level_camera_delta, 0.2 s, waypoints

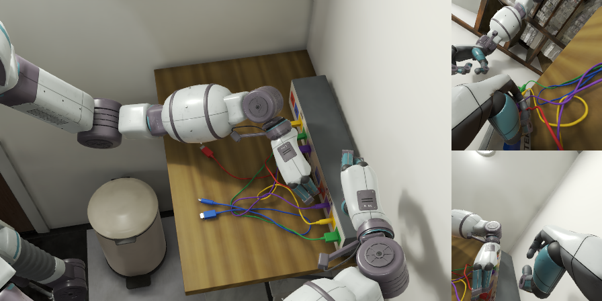R 247 980 632, 3 73 69, -4 -68 73, 8, tips 24 38 133, 26 79 135, 9 55 93. L 195 1164 706, 47 87 -17, -23 30 92, 0, tips 25 -48 132, 28 -67 135, 9 -55 78. Base. Camera 1205, -1 81 59, 100 1 0

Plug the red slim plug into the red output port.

R501500500500500500501t500500499i500501500m500500500 L503499501509500502500t502481489i504518488m500500500 B500500500
